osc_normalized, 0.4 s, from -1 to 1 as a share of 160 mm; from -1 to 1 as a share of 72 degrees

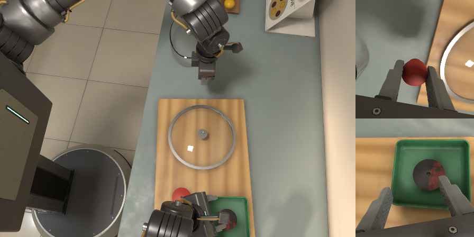R 627 -89 73, 55 18 -82, 32 -95 0, 68. L 573 324 110, 0 0 -100, 2 -100 0, 32. Base. Camera 530 -146 909, -4 37 -93, 100 7 -1

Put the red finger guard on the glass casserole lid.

[-0.498, 0.193, -0.039, -0.006, -0.004, 0.077, -0.41, 0.000, 0.000, 0.000, 0.000, 0.000, 0.000, 0.67, 0.000, 0.000, 0.000]
